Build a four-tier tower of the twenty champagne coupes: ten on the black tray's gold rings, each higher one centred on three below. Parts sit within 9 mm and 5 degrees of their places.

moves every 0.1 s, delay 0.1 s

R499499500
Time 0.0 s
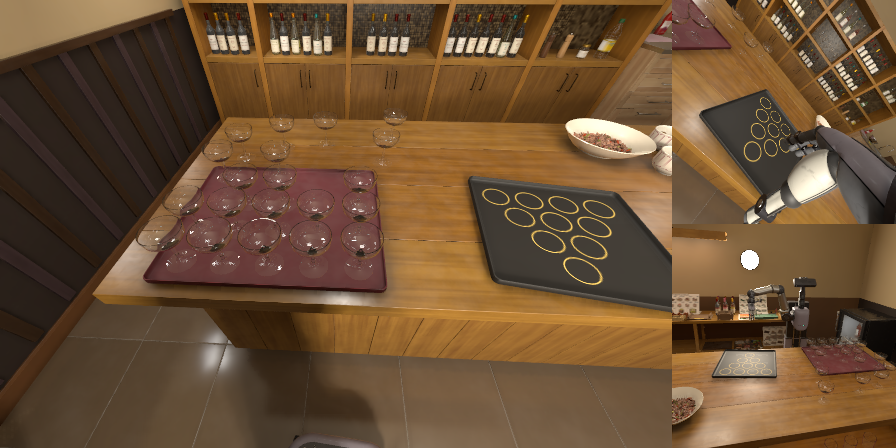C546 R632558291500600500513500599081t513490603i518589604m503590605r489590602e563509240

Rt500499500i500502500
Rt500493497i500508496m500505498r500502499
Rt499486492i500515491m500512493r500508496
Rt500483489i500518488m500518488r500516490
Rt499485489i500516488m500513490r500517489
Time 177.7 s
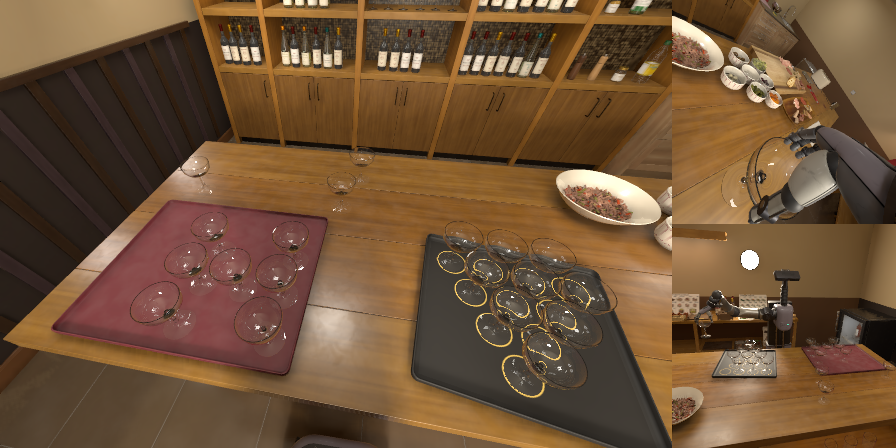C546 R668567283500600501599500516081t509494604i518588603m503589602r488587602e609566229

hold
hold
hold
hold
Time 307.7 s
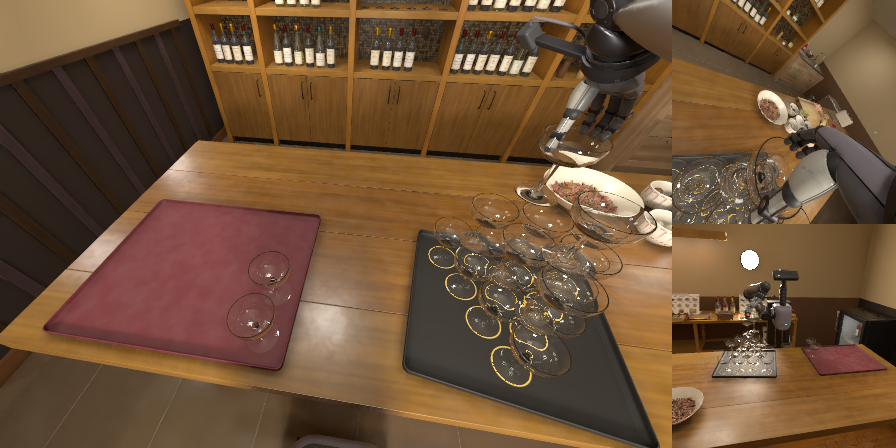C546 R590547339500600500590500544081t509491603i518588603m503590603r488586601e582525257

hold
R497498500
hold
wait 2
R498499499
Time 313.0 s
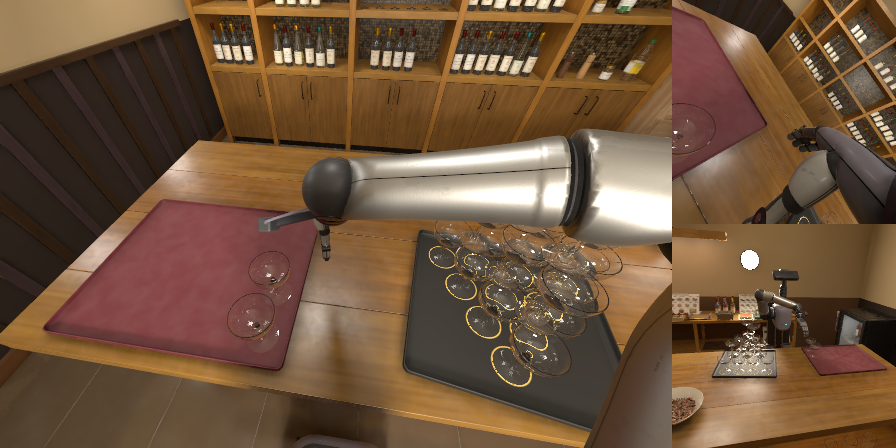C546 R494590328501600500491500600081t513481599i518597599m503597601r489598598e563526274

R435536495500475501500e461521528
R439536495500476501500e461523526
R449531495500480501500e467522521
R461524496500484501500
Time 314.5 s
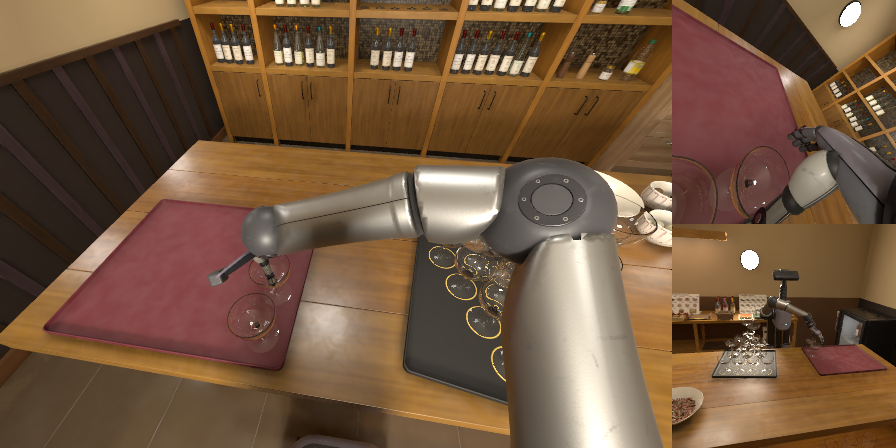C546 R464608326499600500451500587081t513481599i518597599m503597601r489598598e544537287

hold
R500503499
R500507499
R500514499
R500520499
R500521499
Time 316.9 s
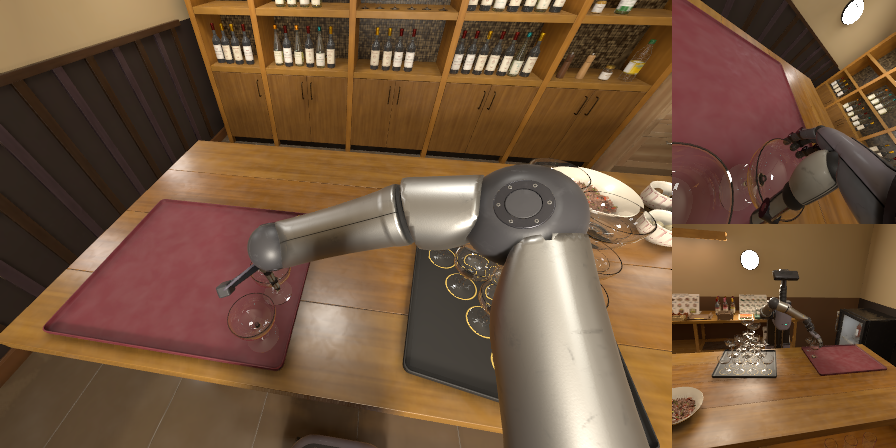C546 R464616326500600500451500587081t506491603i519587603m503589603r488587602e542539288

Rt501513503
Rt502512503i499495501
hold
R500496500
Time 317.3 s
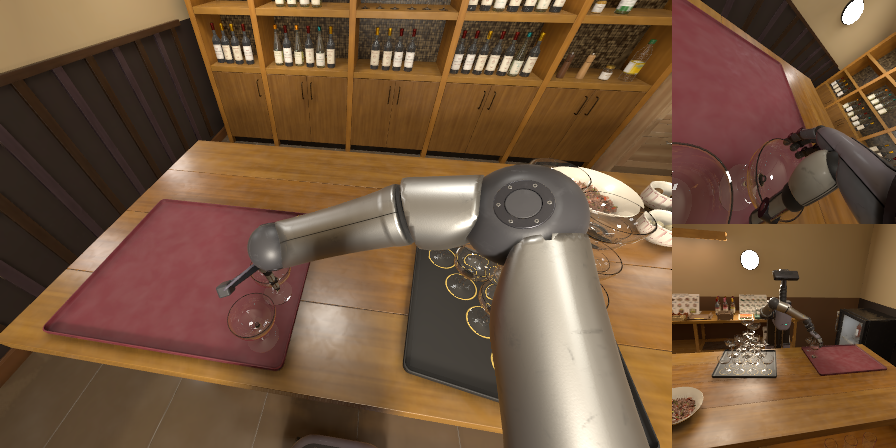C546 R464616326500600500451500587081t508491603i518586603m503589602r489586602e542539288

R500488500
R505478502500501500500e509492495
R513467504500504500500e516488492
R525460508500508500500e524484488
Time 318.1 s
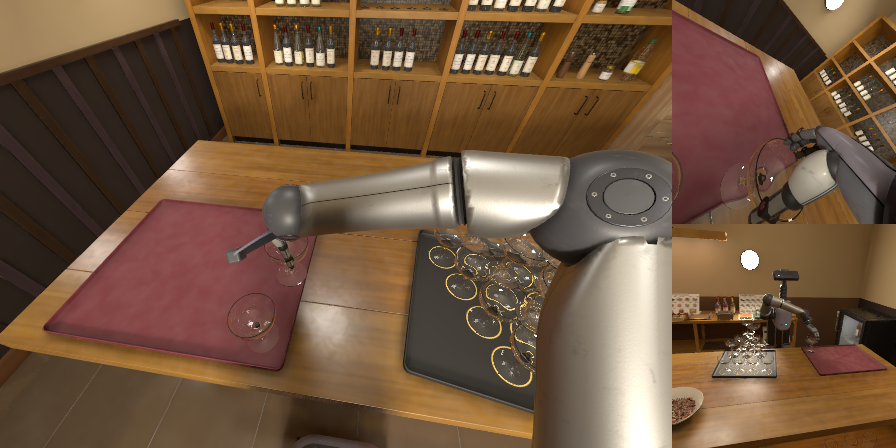C546 R477599330499600500464500593081t508491603i518586603m503589602r489586602e552533283

R558451515500520499500
R559451514500520500500
R559451513500519500500e530490475
R559451512500519500500e528492476
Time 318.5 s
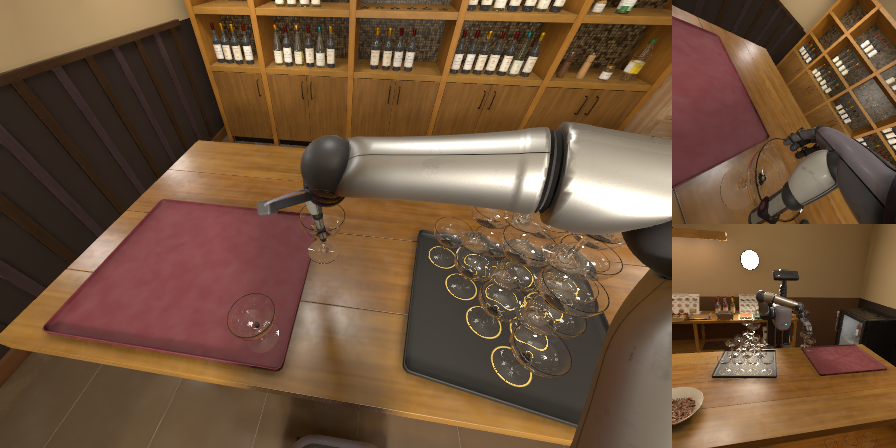C546 R495584335500600500485500599081t508491603i518586603m503589602r489586602e563528276

R559451511500520499500e525493477
R559451509500520499500e521493478
R560451508500520499500e518493479
R560451506500520499500e515494479
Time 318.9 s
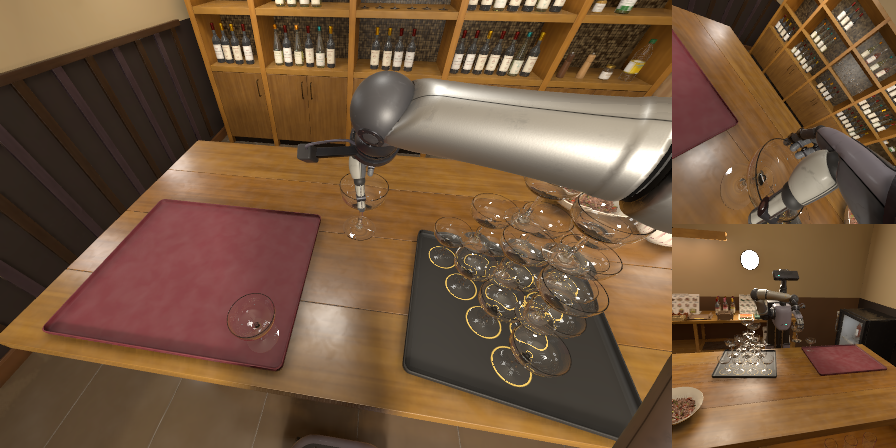C546 R514569339500600500507500600081t508491603i518586603m503589602r489586602e571526268

R560451505500520499500e512494481
R560451504500520500500e509495483
R559451503500519500500e506494485
R560451502500520500500e503494488
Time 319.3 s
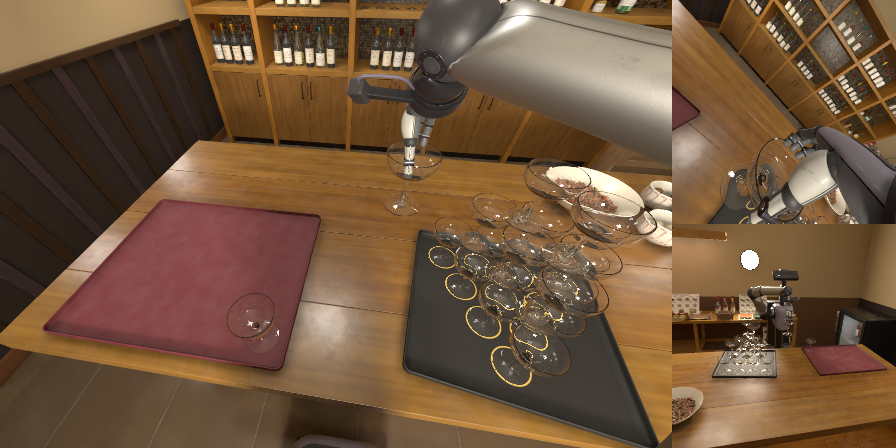C546 R533554341500600500528500596081t508491603i518586603m503589602r489586602e575524262

R559451500500520499500e500494491
R560451499500520499500
R559452498500519499500
R560459497500519499500
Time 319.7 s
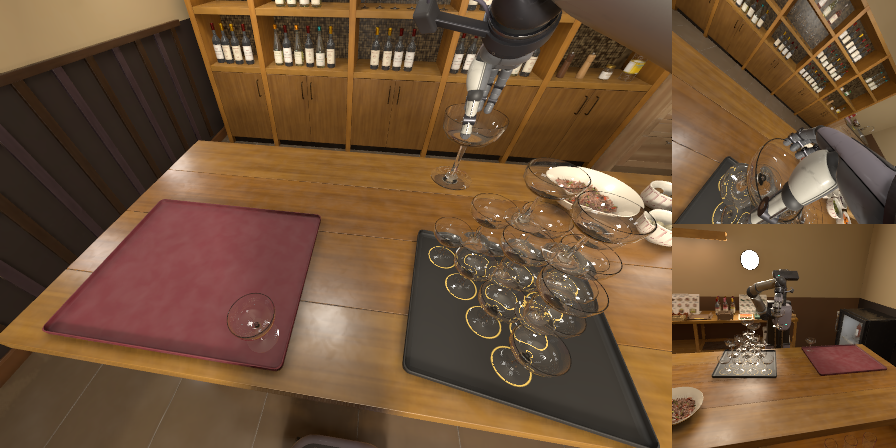C546 R553539341499600500548500588081t508491603i518586603m503589602r489586602e576522259

R561470495500518499500
R564482493500518499500
R569490491500519499500e512506496
R573495489500519499500e515508496
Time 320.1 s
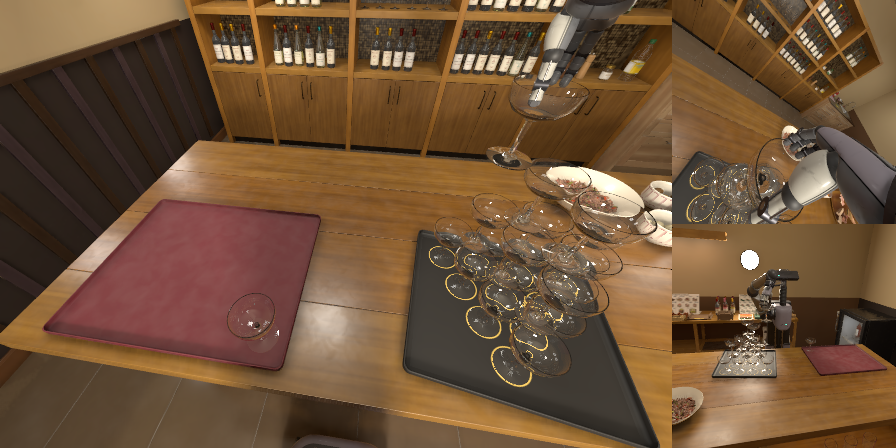C546 R575529340500600500566500575081t508491603i518586603m503589602r489586602e576521257

R575498487500520499500e515509497
R574500485500520500500e513509497
R572500484500519500500
R564504484500518499500
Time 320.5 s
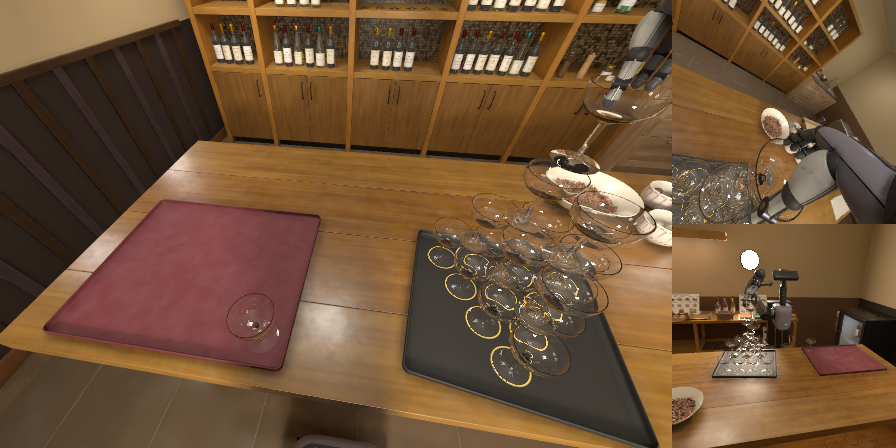C546 R596529336500600500579500561081t508491603i518586603m503589602r489586602e580523256

R552510486500515499500
R538522489500514499500
R525536492500514499500
R515544494500513499500e524515487
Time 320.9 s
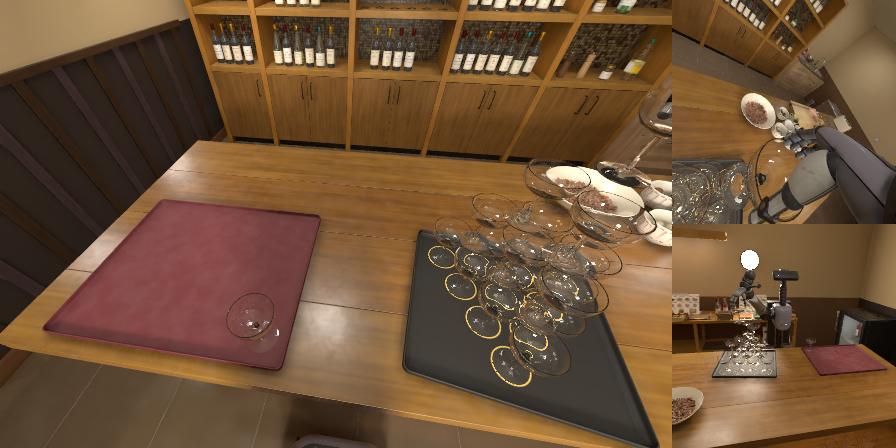C546 R613533332500600500588500547081t508491603i518586603m503589602r489586602e583526256

R509543496500512500500
R504532497500508500500
R502518498500505500500
hold
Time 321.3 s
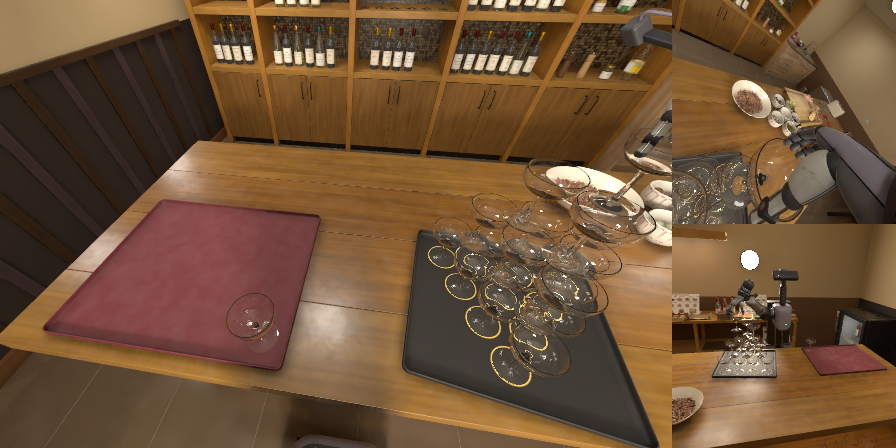C546 R616546331500600500593500536081t508491603i518586603m503589602r489586602e589530252

R498501499
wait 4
R498498499
R497498499
hold
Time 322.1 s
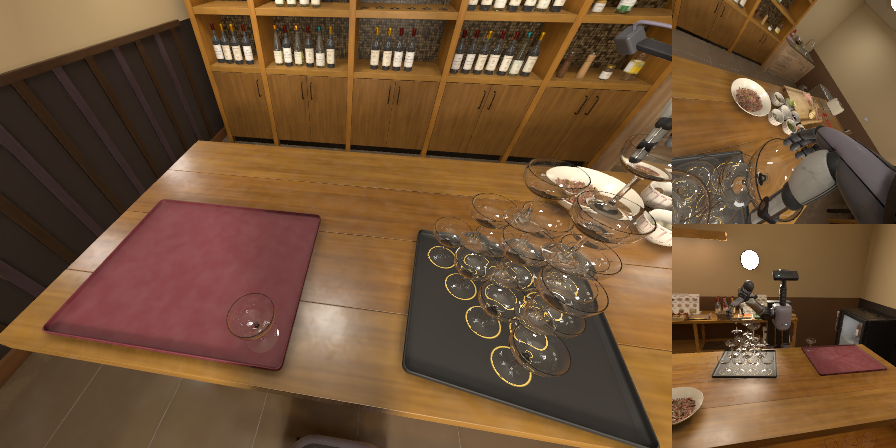C546 R616547331500600500594500535081t508491603i518586603m503589602r489586602e590531252

hold
R498498499
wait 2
R496505498500500499500
R493513498500500498500
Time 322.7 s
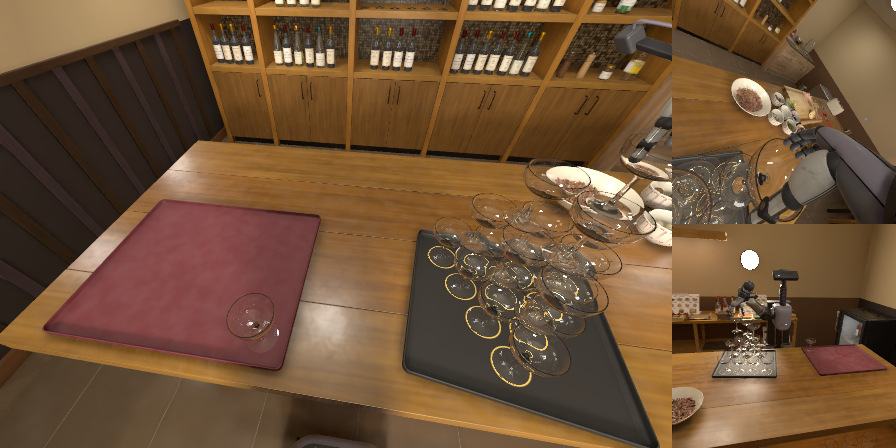C546 R616547331500600500594500535081t508491603i518586603m503589602r489586602e590530251

R492520498
R493524498500500498500
R493524498
R493523498
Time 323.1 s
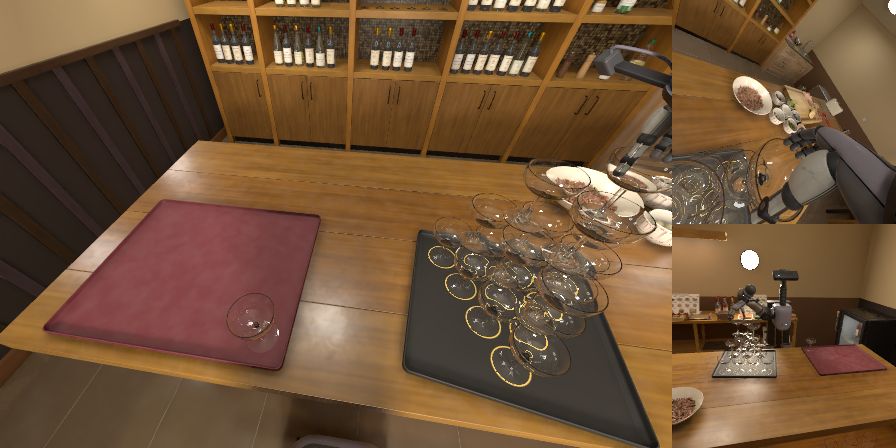C546 R614555331502600500594498535081t508491603i518586603m503589602r489586602e593532249

R493519498
R494515498
R496510499
R497506499
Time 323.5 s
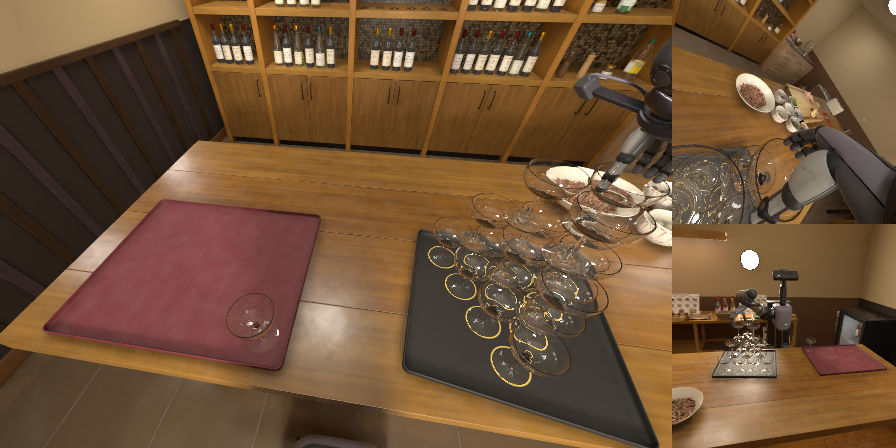C546 R613560330503600500594497535081t508491603i518586603m503589602r489586602e595534247

R498503499
hold
hold
hold
hold
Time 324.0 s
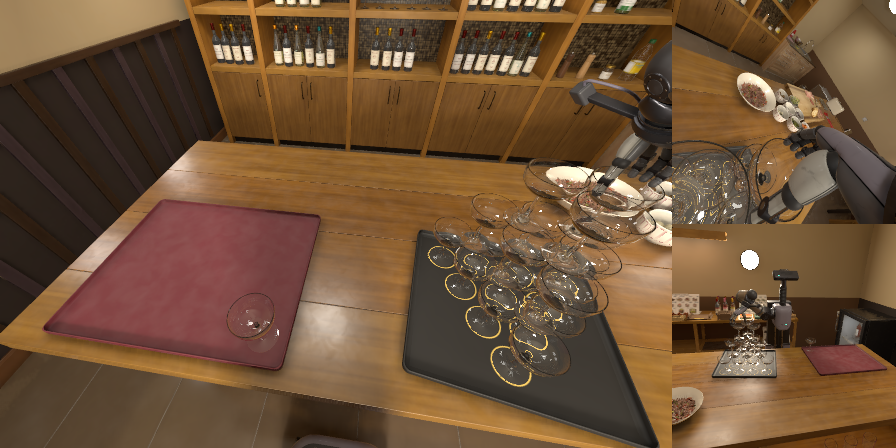C546 R613561330503600500594498535081t509491603i518587603m503589602r488586602e595534247

Rt500506501i500498500m500498500r500498500
R499499500t500499500i500499500m500499500r500499500
R499498500t500498500i500501500m500502499r500502500
R500497500t500498499i500503500m500503498r500503500
R500496500t500498499i500504500m500505497r500504500
R500495500t501494497i500509498m500510495r500508497
R498489500t502492496i500510495m500511495r501509496e499500503
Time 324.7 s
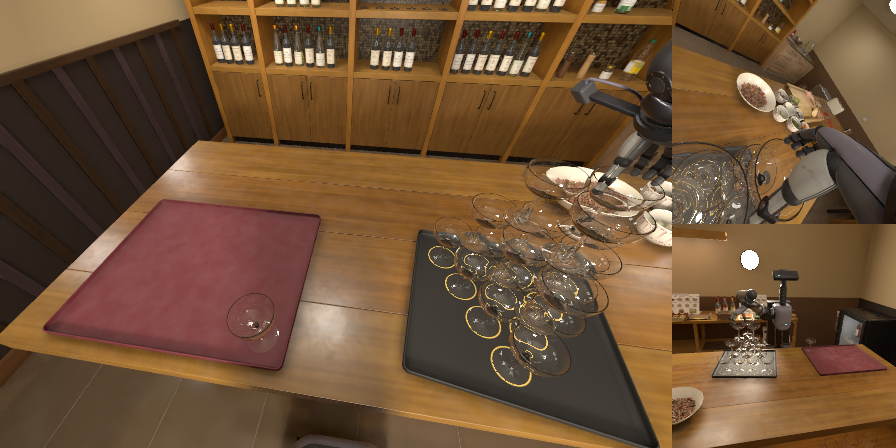C546 R613560330503600500594498535081t509487602i518592603m503594599r488591601e595534248

R495484501t503494497i500507496m500508497
R486481502500499500500i500501498m500502501
R475482504500496500500m500498503
R458486505500491500500t501500499i500501498m500495504
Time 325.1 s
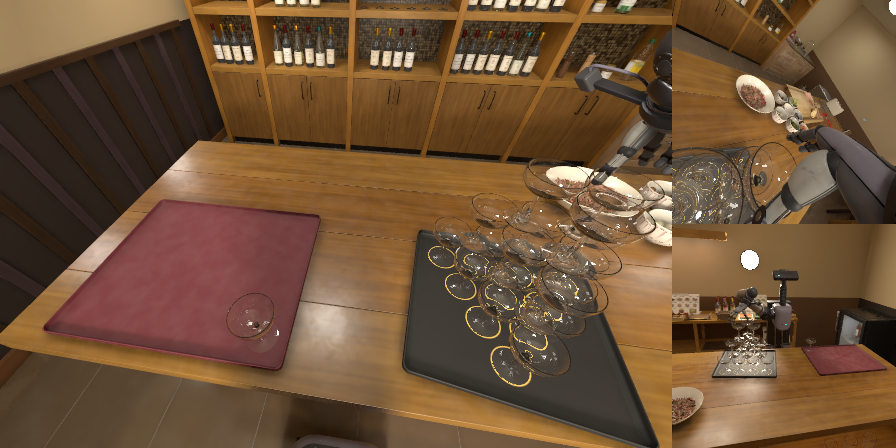C546 R611556331502600500594498535081t512482599i518596601m503602597r489598598e594533249

R444491507500485500500t501500500i500502498
R433496507500480500500i500502498m500498502e492492501
R428498506500478500500i500503498e492493502
R426499504499477500500e492493503
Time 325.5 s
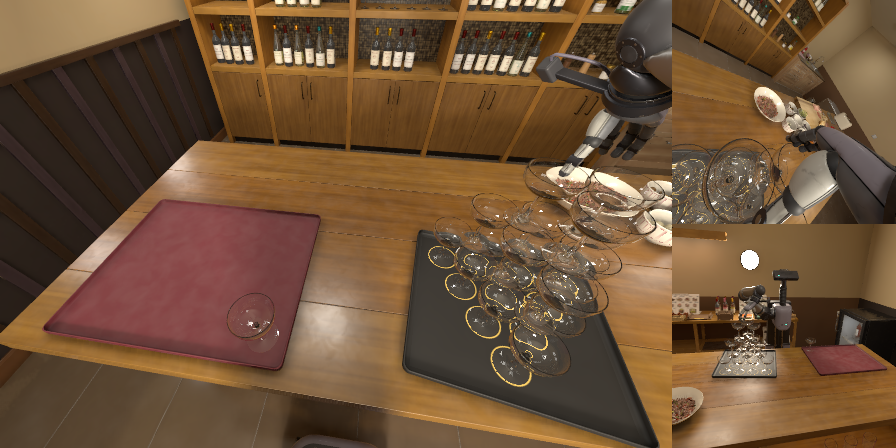C546 R595554333503600500587498550081t513481599i518594602m503598601r489598598e591530249

R425499502499476501500e490492504
R424501500499476501500e490492505
R425504497500476501500e489492506
R427512495500477501500e491494506
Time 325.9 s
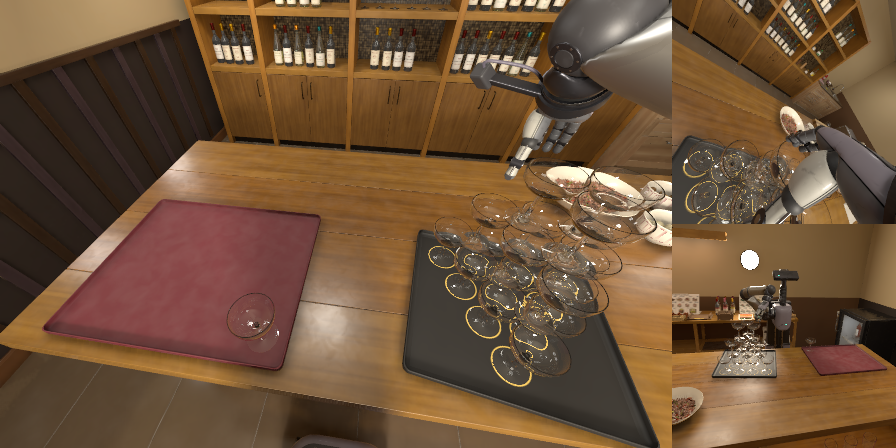C546 R569554334502600500569498572081t513481599i518594602m503598601r489598598e587527251

R429520494500477501500e492497507
R431527493499476501500e493498509
R432530491499476500500e492499511
R432531489500476500500e491499513
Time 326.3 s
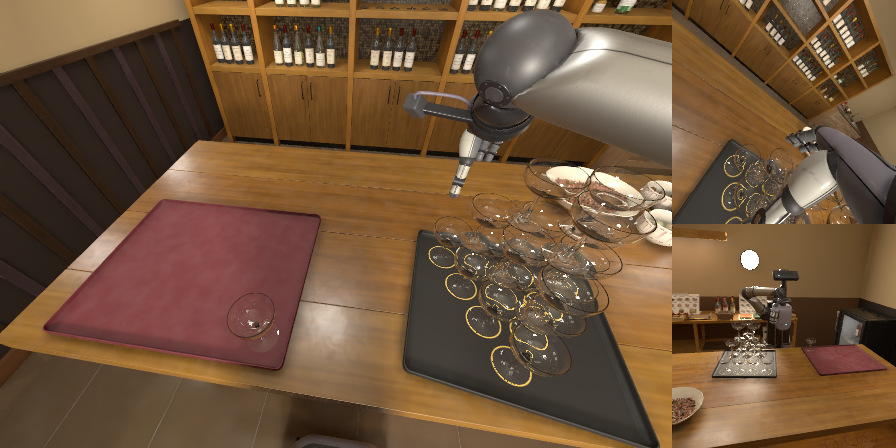C546 R550560332502600500551499586081t513481599i518594602m503598601r489598598e585526253

R433532487500477501500
R433532486500477501500
R434532485499476501500
R434532483499476501500e482499519
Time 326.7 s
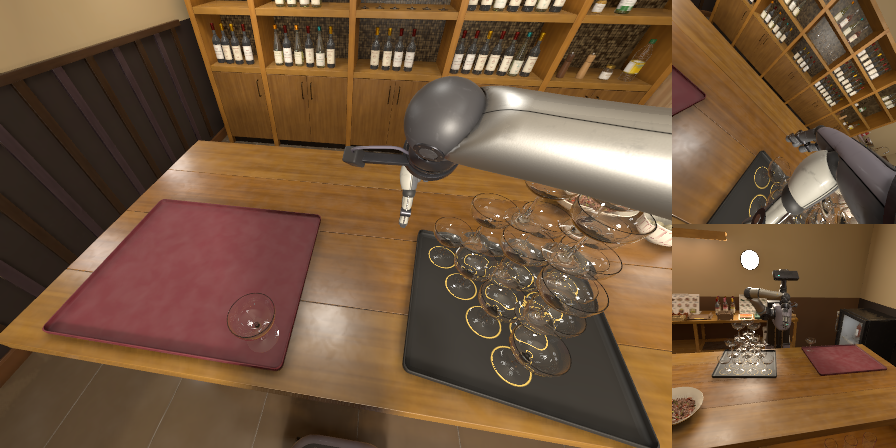C546 R529570329502600501528499596081t513481599i518594602m503598601r489598598e581525257

R434532481499476501500e480500521
R435532480500476501500e478500522
R436532478500476501500e475500523
R437532477500476501500e472501523
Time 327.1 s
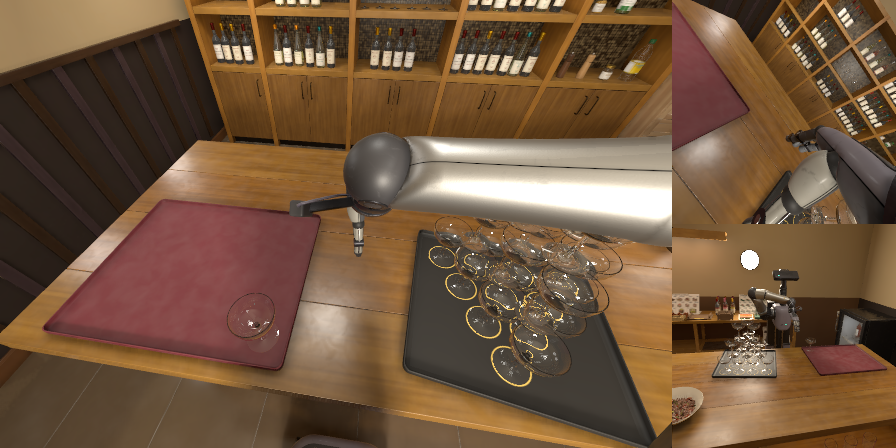C546 R509580323501600501503499600081t513481599i518594602m503598601r489598598e575524263

R437532475500477501500e469502524
R437532473500477501500
R438532472499477501500
R439533470499476501500
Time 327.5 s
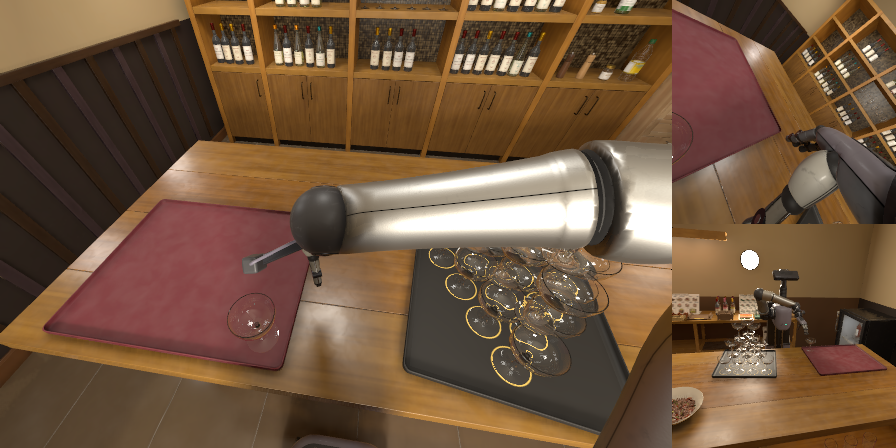C546 R487592314501600501474499597081t513481599i518594602m503598601r489598598e562525272

R441533469499476501500e459509522
R443533469500477501500e459511521
R447532470500478501500e460513520
R456528474500482501500e465512516
